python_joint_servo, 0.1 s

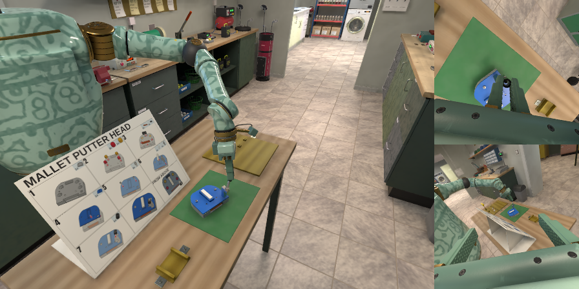R joints 3 59 27 120 -77 92 -64, 347 -283 432, 23 94 -26, 95 -28 -14, 110. L joints 77 61 -97 85 -115 61 56, 517 394 114, 28 -9 -96, 67 -70 26, 13. Torso joints 448. Base. Camera 939 -11 622, -64 53 -56, 65 76 -1
right.servo_j([0.059, 1.022, 0.478, 2.091, -1.343, 1.612, -1.121])
right.gripper.move(0.110)
left.servo_j([1.353, 1.070, -1.700, 1.490, -2.015, 1.063, 0.972])
left.gripper.move(0.013)
torso.move(0.448)
base.move(0.000, 0.000, 0.000)

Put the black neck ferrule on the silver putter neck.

left.servo_j([1.345, 1.066, -1.700, 1.491, -2.021, 1.055, 0.982])
left.gripper.move(0.007)
